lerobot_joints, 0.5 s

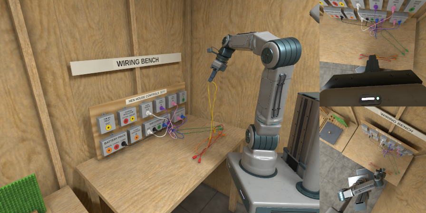R joints 97 -19 19 106 26 74 -52, 241 -305 469, 38 -23 -90, -49 -87 1, 0. Torso joints 521. Base. Camera 445 765 658, 9 -95 -31, -100 -8 -5
{"j1.pos": 96.6, "j2.pos": -18.9, "j3.pos": 18.8, "j4.pos": 106.3, "j5.pos": 26.0, "j6.pos": 74.2, "j7.pos": -51.8, "grip.pos": 0, "t1.pos": 520.5, "forward.pos": 0.0, "left.pos": 0.0, "turn_left.pos": 0.0}

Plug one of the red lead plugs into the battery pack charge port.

{"j1.pos": 95.7, "j2.pos": -18.3, "j3.pos": 22.0, "j4.pos": 101.9, "j5.pos": 25.2, "j6.pos": 76.7, "j7.pos": -46.6, "grip.pos": 0, "t1.pos": 520.6, "forward.pos": 0.1, "left.pos": 0.0, "turn_left.pos": 0.0}
